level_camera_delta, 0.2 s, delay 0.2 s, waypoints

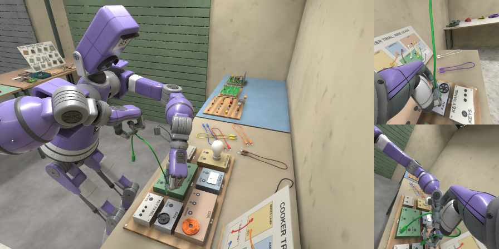R -155 359 553, 23 95 20, 68 -31 66, 0, tips 18 39 107, 19 52 108, 6 45 64, -10 43 57. L -67 564 529, -34 93 -11, -30 0 95, 0, tips 18 -36 107, 19 -52 108, 6 -43 67, -10 -40 59. Base. Camera 694, 0 50 86, 100 -1 0

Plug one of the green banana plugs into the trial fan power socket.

R477559483516497487500t500505497i502495497m500500500r500500499 L510537498500497500500t501490495i502511493m500500497r500498497 B500500500
